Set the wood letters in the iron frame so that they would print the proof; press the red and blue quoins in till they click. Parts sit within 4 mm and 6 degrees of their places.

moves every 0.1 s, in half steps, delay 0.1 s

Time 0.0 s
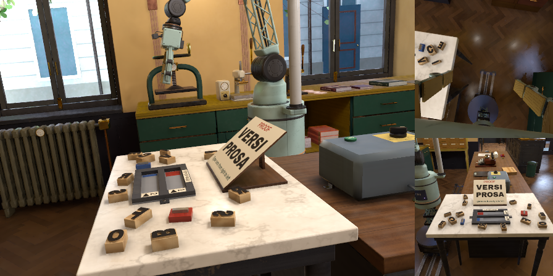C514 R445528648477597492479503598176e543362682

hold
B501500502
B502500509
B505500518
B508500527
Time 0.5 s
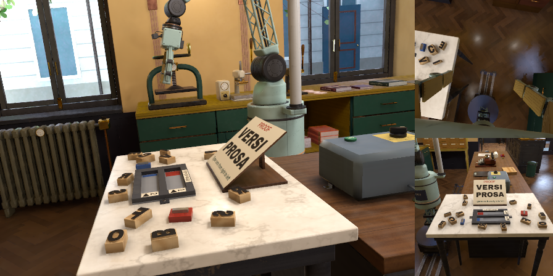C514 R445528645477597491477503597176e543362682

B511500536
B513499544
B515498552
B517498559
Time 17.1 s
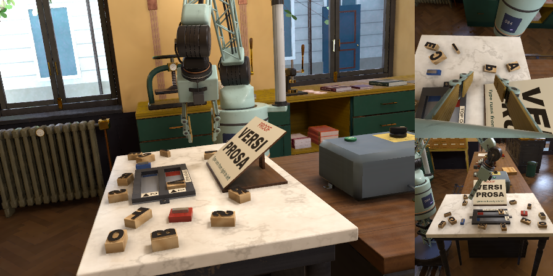C514 R490566533497587549600501504068e508403568

R521526566
R514522540
R507518519503502499500
R503512508
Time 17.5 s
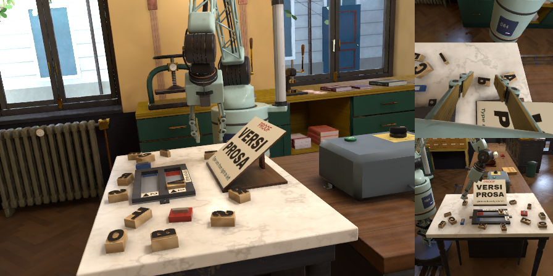C514 R495570548499587549600500501068e508400572

hold
hold
hold
R500516500
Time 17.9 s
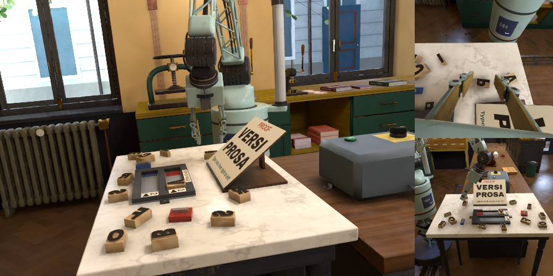C514 R495572549500587550600500500068e508401571

R502530501
R502538501
R502536501
R502530501
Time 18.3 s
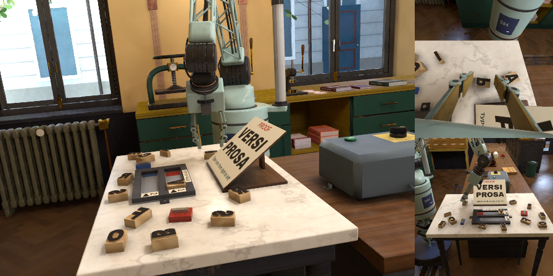C514 R495577549500586550600500500068e507404567

R502522501
hold
R498502499
hold
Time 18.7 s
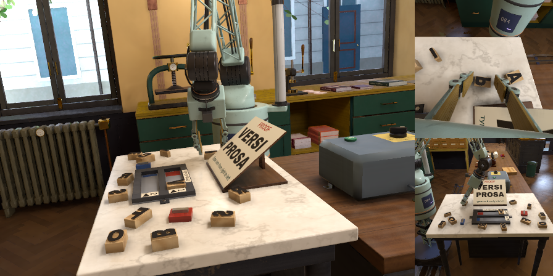C514 R496582549500586551600500500068e507407564

R500500500500500500478
hold
hold
hold
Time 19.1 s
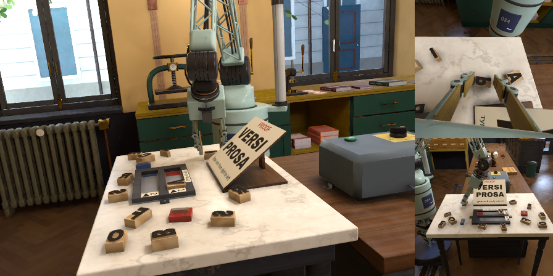C514 R495582549500586550600500500056e507407565

hold
hold
R500500500500500500494
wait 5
R496480494500502500500
R492460485500508500500
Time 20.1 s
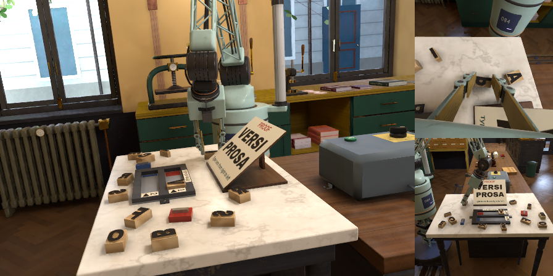C514 R495582549500586550600500500050e507407565

R484454474500520500500
R477462465500530500500
R475470459502538501500
R476478462502540501500
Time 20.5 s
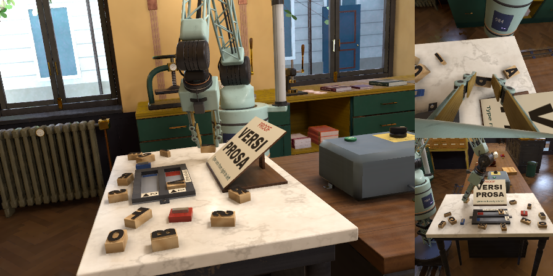C514 R492573544506587549599501487050e503404569

R477484465502538501500
R477488465502538501500
R477490465499538502500
R479490465499538502500
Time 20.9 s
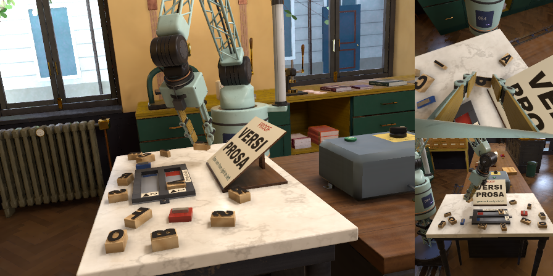C514 R488569536519586547591502459050e495406568

R478490467499538502500
R478492467499538502500
R478494467500540500500
R481494466500540500500
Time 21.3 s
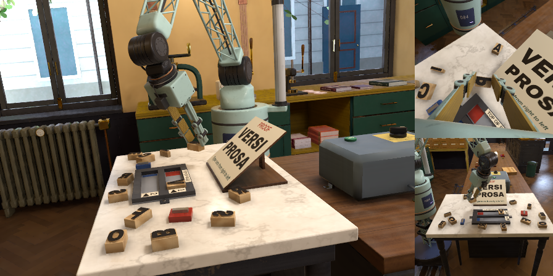C514 R483567528530586540576504435050e487408569

R479496465500538500500
R480496468500538500500
R480496468500538500500
R480496468499538502500
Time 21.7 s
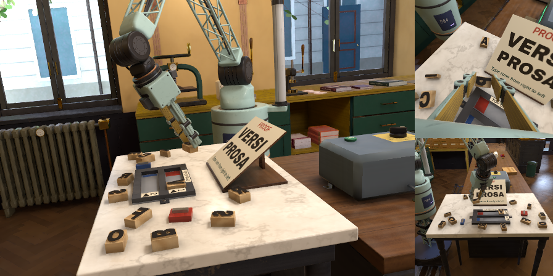C514 R479566521540586531554505416050e480410570

R480496468501538503500
R480496468500538500500
R480498468500540500500
R480498468500540500500
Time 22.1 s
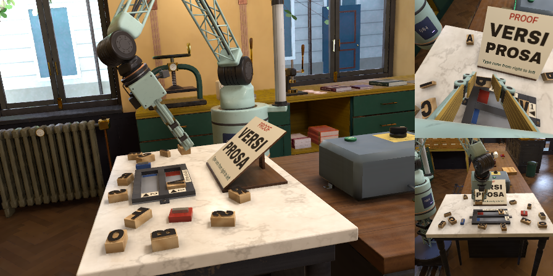C514 R474565514546586520528507404050e474410572

R482498469500538500500
R482498469499538502500
R482500469499538502500
R483500467500540500500
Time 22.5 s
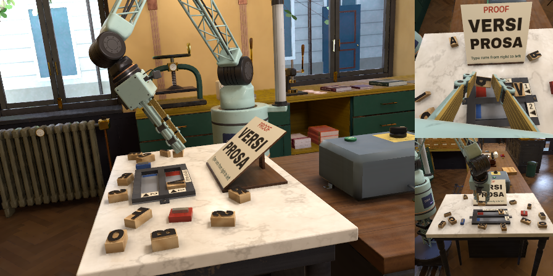C514 R470565506550586505496509400050e470410575

R483500467500540500500
R482500469500538500500
R482500469499538502500
R483502470500538500500
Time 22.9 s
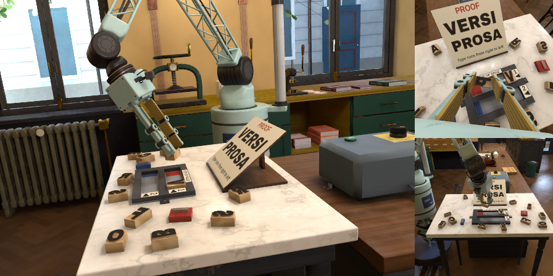C514 R466565500550586493471510405050e468409577

R483500470500538500500
R483502467500538500500
R484502468500540500500
R484504468500540500500
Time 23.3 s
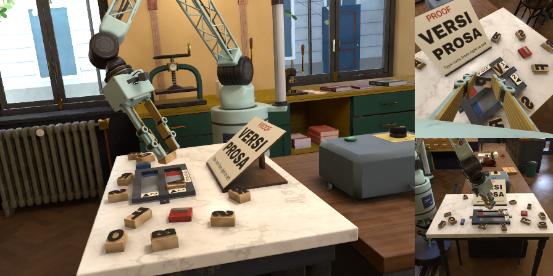C514 R463565493547586481445511417050e467408579

R483502467500538500500
R483502465500538500500
R483504465500538500500
R483506465499538502500
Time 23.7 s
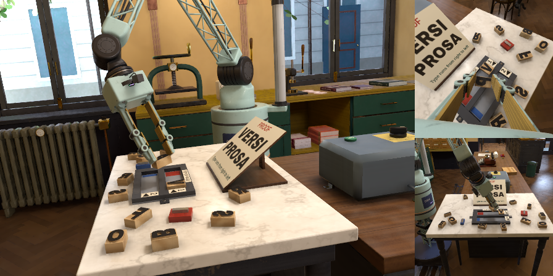C514 R459566485541586469424513437050e468407580

R484508464499538502500
R484508464500540500500
R484510464500538500500
R484514464498534499500
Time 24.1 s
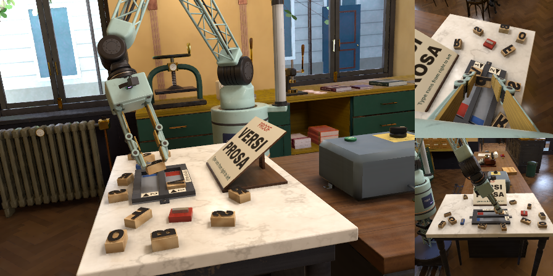C514 R456568478531586459409514461050e470406579

R487518467497526501500
R488518474499518502500
R494514484
R499510493
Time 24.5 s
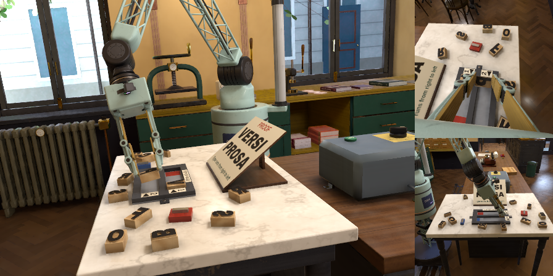C514 R452572470522586454403514481050e472409575

hold
hold
R500500500
R500500500500500500500
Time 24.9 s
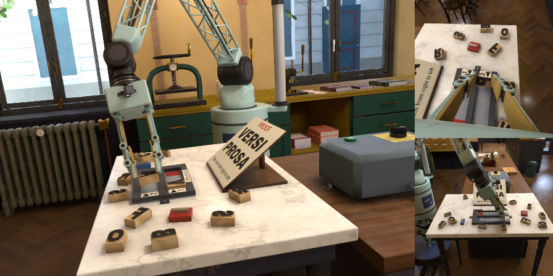C514 R452572470521586453403514481050e472409575

hold
R500502500
R500510500498500499500
R498520499
R498524499496500500500
R501522498
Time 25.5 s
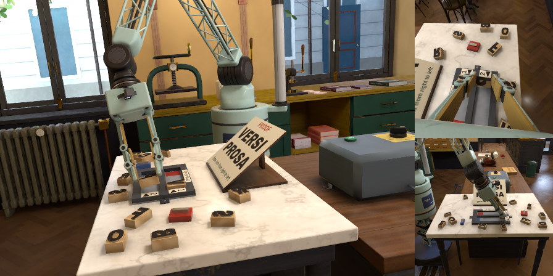C514 R452575470522586453403514481050e471411574

R498514499
R497510496501502503500
R502512496498500513500
R508518497496500522500
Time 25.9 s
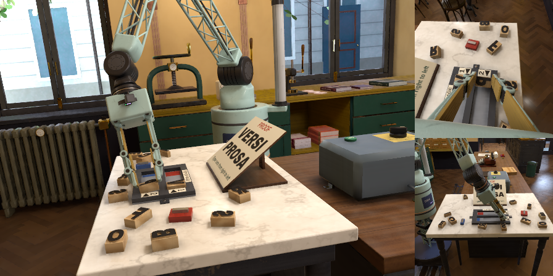C514 R452578469521585452403513481050e470413572

R506514501497500521500
R502508501502500510510
R502502501503500504508
R500502500
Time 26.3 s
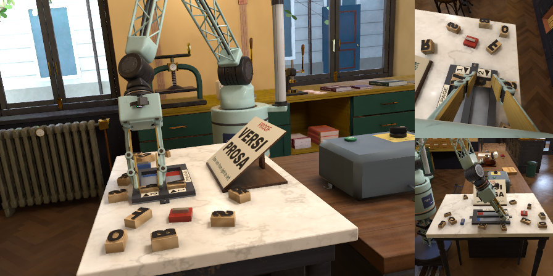C514 R453581469509586450402499481050e476411571

hold
hold
hold
hold
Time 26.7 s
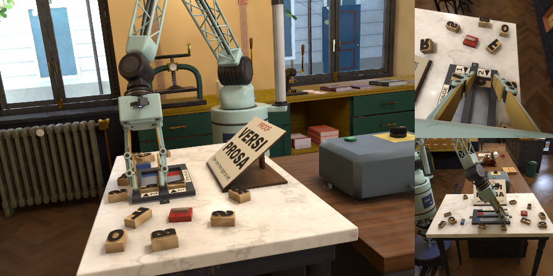C514 R453581469509586450402500481059e475411571

R500480500
R499458506498500499505
R491442533496502498500
R479446561496506498500
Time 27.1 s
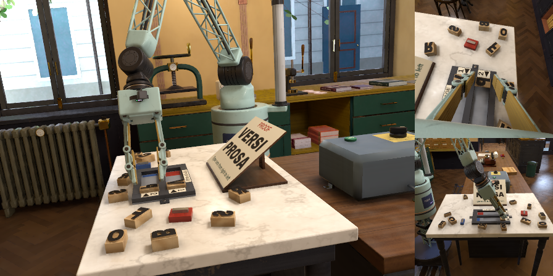C514 R453574472509585449402500482062e477406576

R473454583494508499500
R473468593492508498500
R470480599492508498500
R468488602493508497500
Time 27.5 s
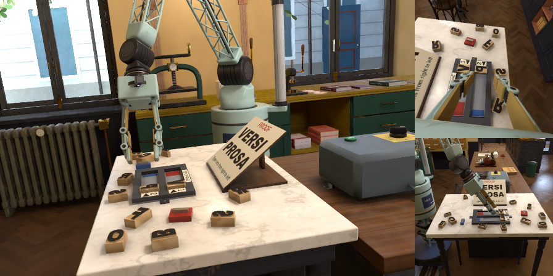C514 R447566488506582444401499488064e475397587

R468492602495508497500
R468496602494508499500
R470498603494508499500
R468500602494508499500
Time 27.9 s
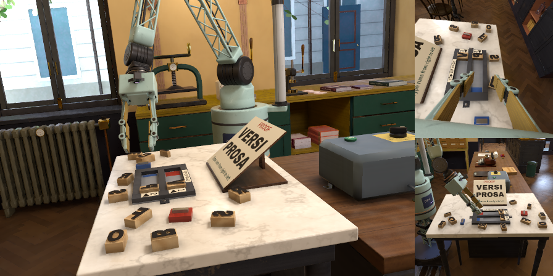C514 R440564510503578438400499494064e470391601

R467504600495508497500
R468506602495508497500
R468508602494508499500
R468510602496508500500
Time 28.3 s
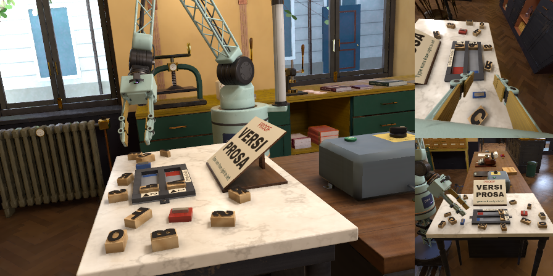C514 R433564532499574433400500501064e461389612

R467514600496508500500
R467516600496508500500
R469520596496508500500
R472524586496506498500
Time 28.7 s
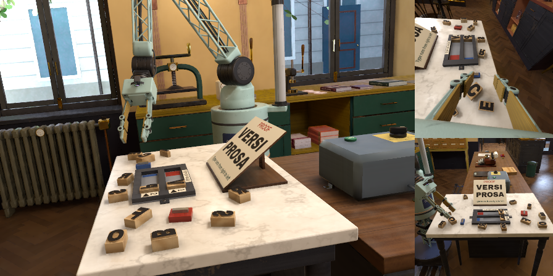C514 R425566554495570429400500507064e450390624

R478526563
R488524539
R496518518502500501500
R497512507
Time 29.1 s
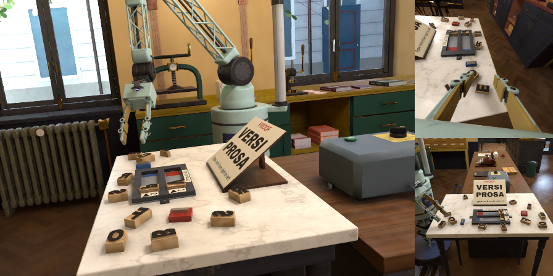C514 R422571566494569428400500509064e438395632

hold
hold
hold
R500500500
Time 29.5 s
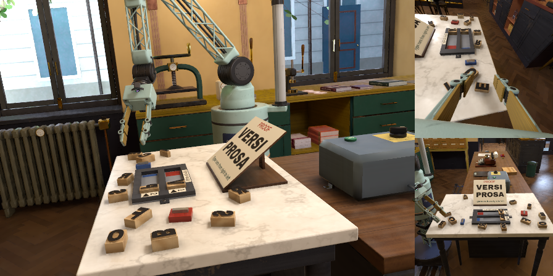C514 R421572566494569428400500509064e436396632

R500502500500500500504
R499514502
R499530502
R499538502
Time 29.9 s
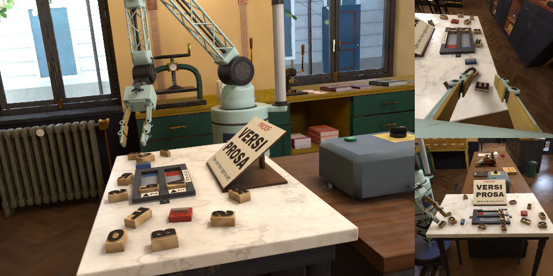C514 R421574567494569428400500509068e435397631

R499538502
R500530500
R500522500
hold
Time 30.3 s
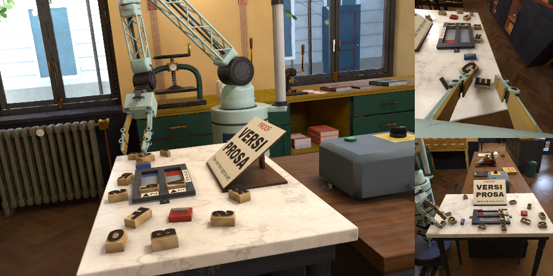C514 R421582567494569428400500509068e428405628

hold
hold
R500502500503500499478
hold
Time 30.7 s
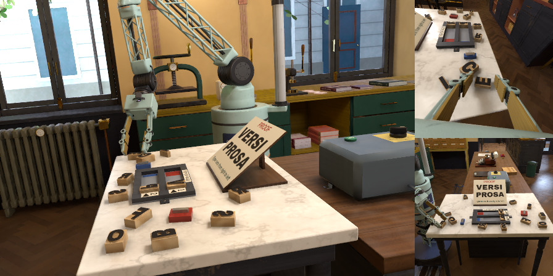C514 R421582567494569428400500509068e427406628

R500500500500500500500
hold
hold
hold
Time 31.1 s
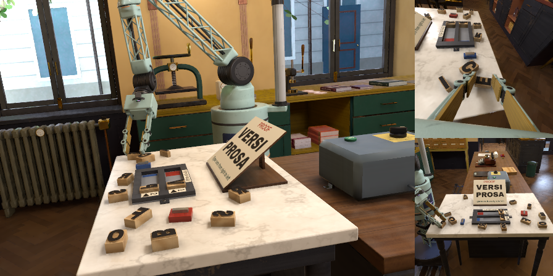C514 R421582567494570428400500509051e427405628

hold
R500500500500500500494
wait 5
R505480494500496500500
R509460486500490500500
R511456477500478500500
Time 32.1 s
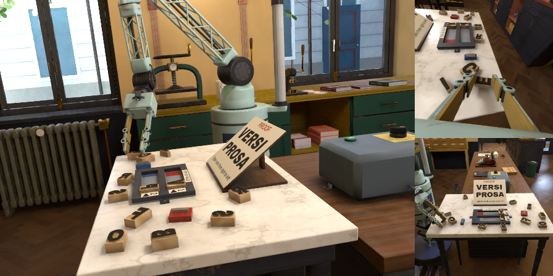C514 R422580566495569428400500507050e428404628

R512464470499468502500
R511474468499462502500
R513478469497462501500
R510484469498462499500
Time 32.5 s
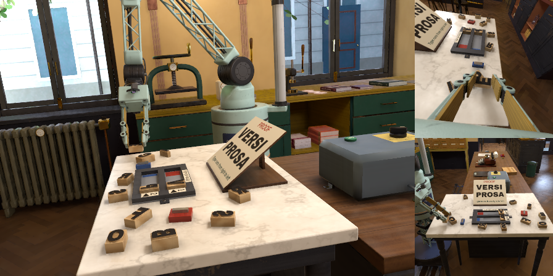C514 R425572560511570429401499483050e436398630

R510486469497460501500
R511488468497460501500
R512490466497462501500
R513492469497462501500
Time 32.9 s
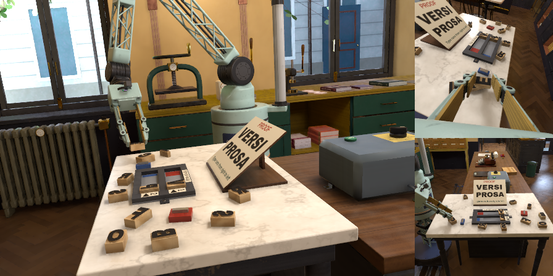C514 R427569553531570435411498455050e436399627

R512492470497462501500
R513494469497462501500
R514494467497462501500
R514494467497464501500
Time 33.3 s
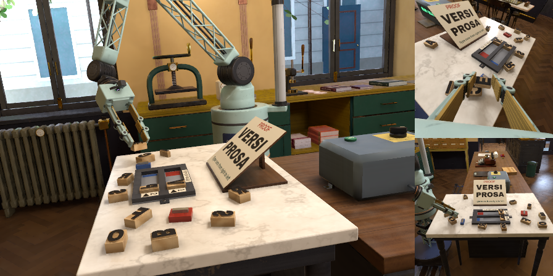C514 R430568546548570447427497431050e435402620

R514494467498464499500
R514496467498462499500
R513498464497462501500
R515496465496464500500
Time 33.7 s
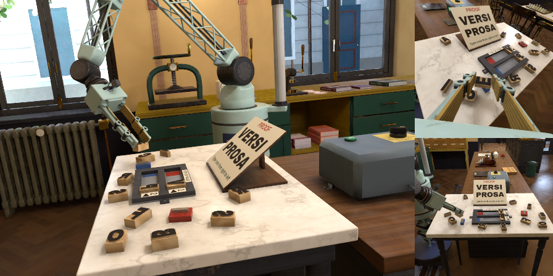C514 R433567539561570462450496413050e434408610

R517496466496464500500
R517498466496462498500
R517498466498462499500
R515500465498464499500
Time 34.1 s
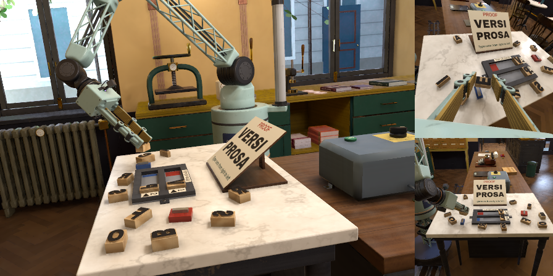C514 R437566531570570482481495402050e436417596

R517498466498464499500
R517500464496462498500
R519500465496462498500
R519500465498462499500
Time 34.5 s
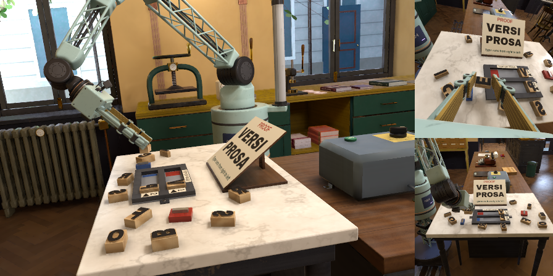C514 R440565524572569500506493400050e438423586

R518500467498462499500
R519502465498462499500
R518502467498462499500
R521502466498464499500
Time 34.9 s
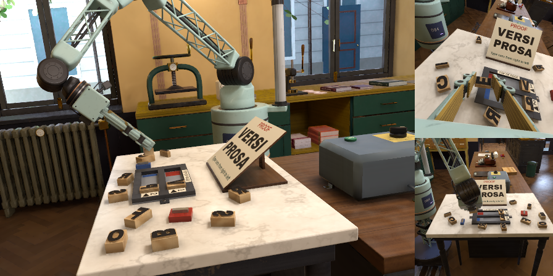C514 R444565517569569520534492406050e443432573

R521502466499464497500
R521502466499462497500
R521504466498462499500
R523502467498462499500
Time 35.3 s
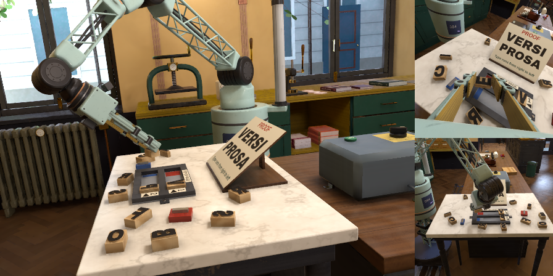C514 R449565508560569540562491422050e452443558

R523502467499462497500
R523504467499460497500
R522506468501460498500
R523504467500462500500
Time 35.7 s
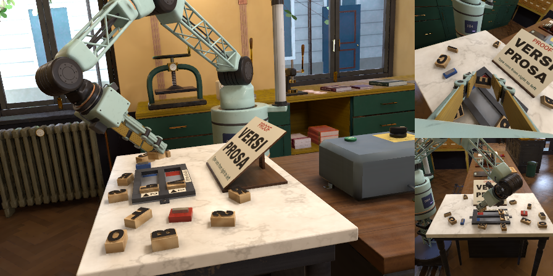C514 R453566501547569555582489444050e461452547

R525504467500462500500
R524504469498462499500
R524506469501462498500
R523508467501462498500
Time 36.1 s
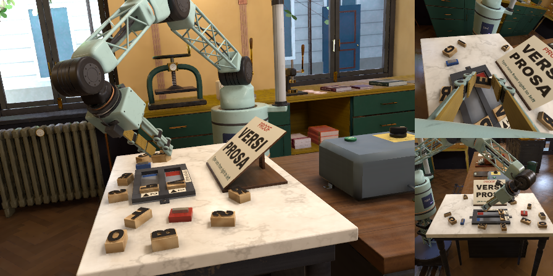C514 R458567495533569564593488466050e470457540

R525508467500460500500
R526508468500460500500
R526508468500460500500
R525512466500462500500
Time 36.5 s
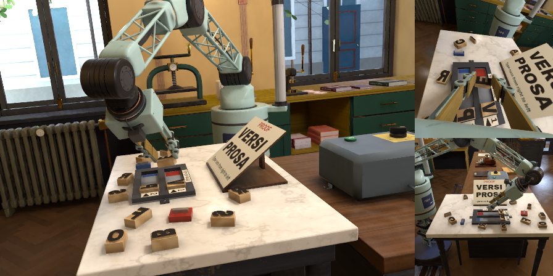C514 R463568488514569571599487494050e482464533

R526514468500464500500
R522516473500472500500
R515518478500482500500
R509516486
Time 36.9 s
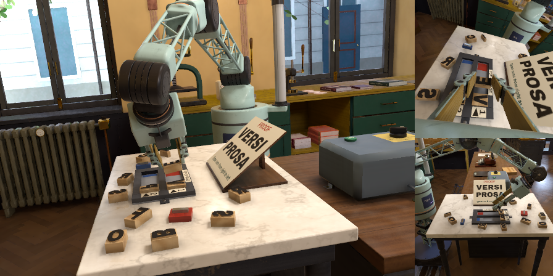C514 R468571482497568573598486517050e494469527

R503512495
R500504500498500499500
hold
hold
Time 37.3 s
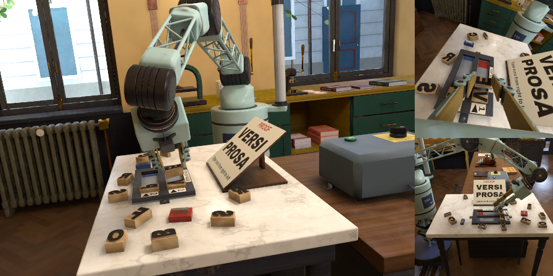C514 R469573480496568573597486519050e496472526

R500500500
R500502500
R500510500
R502518501
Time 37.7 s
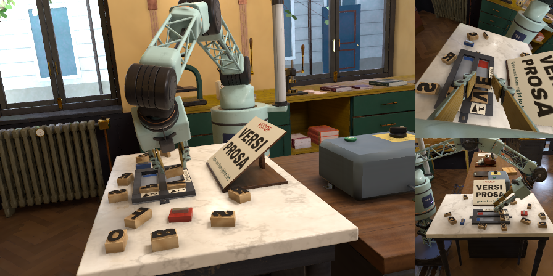C514 R469573480496569572597486519050e496471526

R502522501
R501522498
R497516496
R496512498498500504500
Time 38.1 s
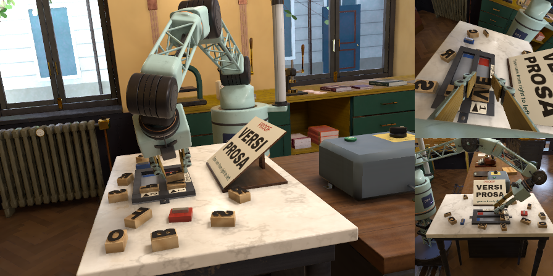C514 R469578480496568573597486519050e496474525

R501514498498500514500
R506516496496500522500
R506514496495498520500
R503506499497500510510
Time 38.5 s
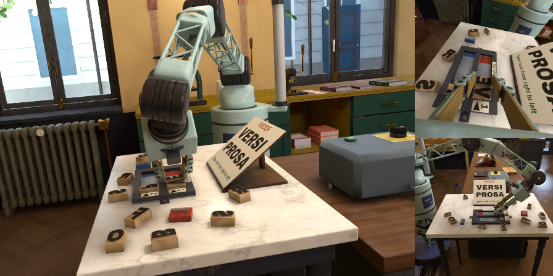C514 R470581480486569571598499520050e501473525

R501502498499502502508
R501502498
hold
hold
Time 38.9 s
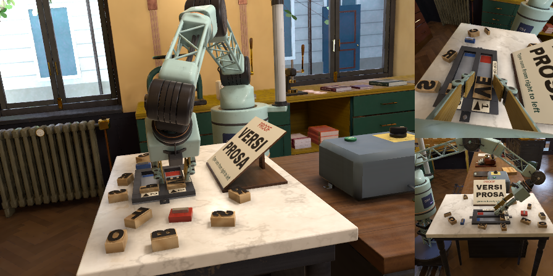C514 R470582480486569571598500519059e501473525

hold
hold
R500480500
R503458499500496500509
R512446494498484499500
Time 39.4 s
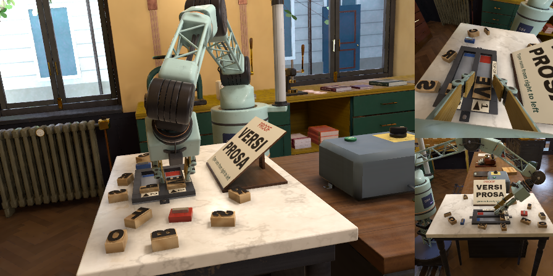C514 R470580480486569571598500519059e501472525

R521450488496474500500
R528462483496466500500
R530472483495462497500
R528482483495462497500
